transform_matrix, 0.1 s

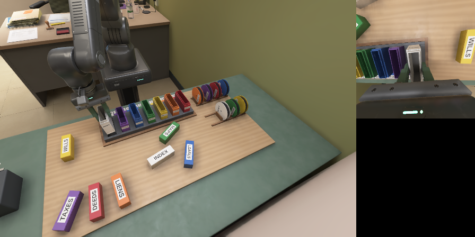R 451 -158 105, 8 12 -99, 3 -99 -12, 31. Base. Camera 942 -90 575, -59 31 -75, 42 91 4
matrix: 0.997 0.026 0.076 0.451 0.017 -0.992 0.123 -0.158 0.079 -0.122 -0.989 0.105; gripper: 0.031
base: 0.000 0.000 0.000

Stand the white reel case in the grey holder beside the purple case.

matrix: 0.997 0.026 0.077 0.451 0.017 -0.992 0.122 -0.157 0.079 -0.120 -0.990 0.102; gripper: 0.028
